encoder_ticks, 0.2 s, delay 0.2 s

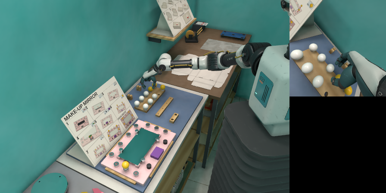R joints 4 57 66 59 -45 -2, 404 -665 107, -1 1 -100, 95 -32 -2, 42, tips 15 19 124, 24 75 125, 7 75 125, -10 41 66, -21 39 60. Torso joints 455. Base. Camera 574 660 1024, -8 -80 -60, -99 13 -3
2099,2696,2800,2717,1534,2027,42,15,19,124,24,75,125,7,75,125,-10,41,66,-21,39,60,455,0,0,2048

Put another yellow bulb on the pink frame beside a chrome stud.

2139,2693,2701,2694,1562,2045,42,15,19,125,24,75,125,7,75,125,-10,40,66,-21,39,60,455,0,0,2048
